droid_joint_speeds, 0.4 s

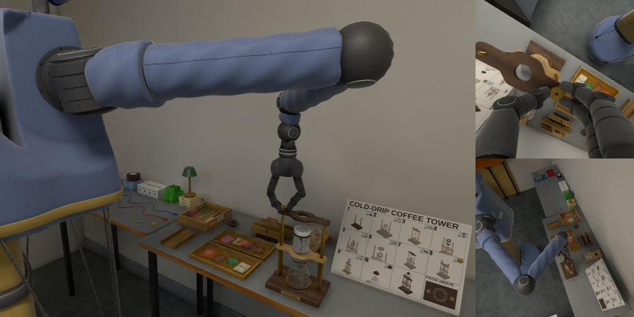R joints 104 56 -116 116 -74 0 20, 660 -362 309, 1 0 -100, -62 78 0, 14, tips 0 -19 176, 15 18 178, -15 18 178. Torso joints 900. Base. Camera -183 -968 735, 68 69 -25, 71 -70 2

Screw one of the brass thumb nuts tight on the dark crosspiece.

[-0.05, 0.02, 0.06, 0.00, -0.03, -0.02, 1.42, 1.00, 0.000, 0.000, 0.000, 0.000, 0.000, 0.000, 0.000, 0.000, 0.000, 0.001, 0.000, 0.000, 0.000]
